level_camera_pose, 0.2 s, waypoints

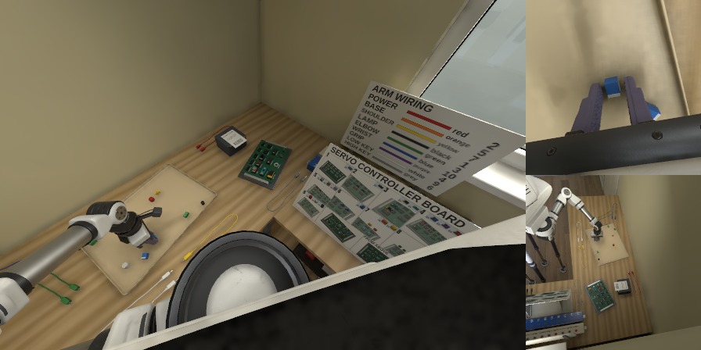R -410 662 182, 0 100 0, 71 0 -71, 28. Base. Head -15 55. Camera 688, 0 82 57, 100 0 0
R397665295500600500571500429028 B500500500 E500500

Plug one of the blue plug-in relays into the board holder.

R398665296500600500571500429000
